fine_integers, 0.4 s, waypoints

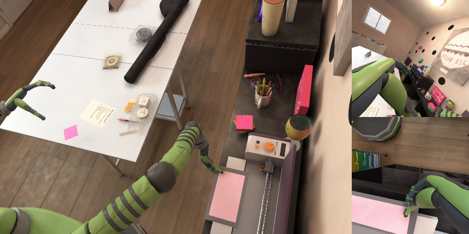R 592 -611 39, -44 -83 -35, 8 35 -93, 3, tips 15 31 146, 24 50 144, 8 48 144. L 547 79 498, 21 -89 -39, -96 -12 -24, 118, tips 15 27 141, 23 -110 144, 6 -110 144. Camera 136 -763 1326, 46 30 -84, 30 -94 -17
59201,-61050,3901,-4581,-22980,15622,303,1532,3098,14644,2449,4963,14433,841,4838,14415,54672,7930,49786,15544,-16076,12675,11810,1511,2746,14094,2315,-11017,14383,613,-11026,14371

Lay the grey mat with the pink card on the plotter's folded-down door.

59238,-59685,4090,-4494,-22999,15598,3992,1531,1020,14647,2331,6940,14387,694,6911,14363,54676,7923,49787,15544,-16067,12688,11810,1511,2746,14094,2315,-11017,14383,613,-11026,14370
